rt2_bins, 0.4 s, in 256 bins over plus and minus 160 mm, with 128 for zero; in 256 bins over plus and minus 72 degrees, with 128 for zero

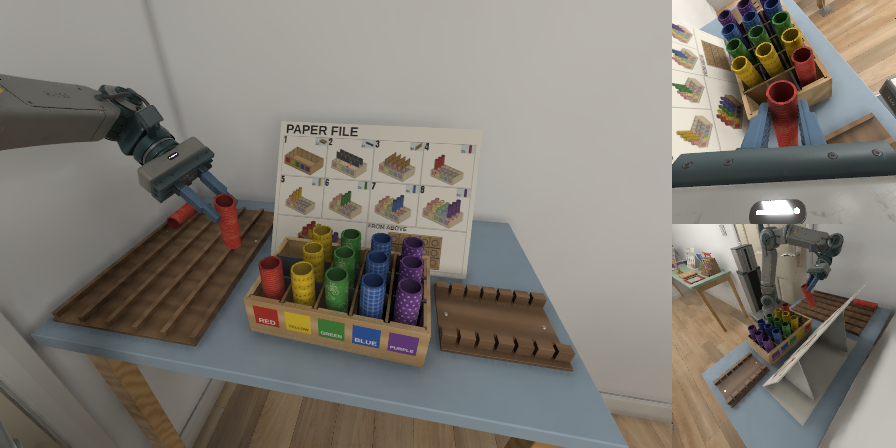R 463 0 176, -5 -78 -62, -95 24 -22, 29. Camera 95 -320 427, 80 26 -54, 30 -95 -1

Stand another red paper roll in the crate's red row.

0 129 72 134 106 151 148 203
